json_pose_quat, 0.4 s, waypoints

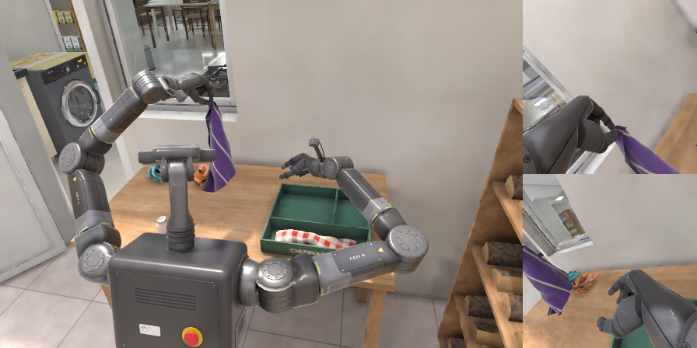R 587 -168 949, -3 87 -50, 100 4 0, 28, tips 15 17 125, 15 77 126, 6 44 74, -10 40 66, -22 39 60. L 606 74 1194, 52 -25 -82, -70 43 -58, 0, tips 16 -40 123, 16 -54 124, 7 -45 63, -10 -43 56, -22 -42 51. Base. Camera -451 -347 1605, 82 21 -53, 20 -98 -6
{"right": {"position": [0.587, -0.168, 0.949], "rotation": [0.360, -0.600, -0.625, -0.347], "gripper": 0.028, "thumb": [0.015, 0.017, 0.125], "index": [0.015, 0.077, 0.126], "middle": [0.006, 0.044, 0.074], "ring": [-0.010, 0.040, 0.066], "little": [-0.022, 0.039, 0.060]}, "left": {"position": [0.606, 0.074, 1.194], "rotation": [0.174, -0.473, 0.827, -0.249], "gripper": 0.000, "thumb": [0.016, -0.040, 0.123], "index": [0.016, -0.054, 0.124], "middle": [0.007, -0.045, 0.063], "ring": [-0.010, -0.043, 0.056], "little": [-0.022, -0.042, 0.051]}, "base": [0.000, 0.000, 0.000]}

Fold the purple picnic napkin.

{"right": {"position": [0.578, -0.162, 0.945], "rotation": [0.377, -0.575, -0.644, -0.335], "thumb": [0.015, 0.016, 0.125], "index": [0.015, 0.076, 0.126], "middle": [0.006, 0.044, 0.075], "ring": [-0.010, 0.040, 0.065], "little": [-0.021, 0.039, 0.059]}, "left": {"position": [0.600, 0.076, 1.190], "rotation": [0.197, -0.401, 0.863, -0.237], "thumb": [0.017, -0.056, 0.117], "index": [0.019, -0.040, 0.118], "middle": [0.007, -0.044, 0.063], "ring": [-0.011, -0.043, 0.056], "little": [-0.021, -0.041, 0.051]}, "base": [-0.001, 0.000, 0.000]}
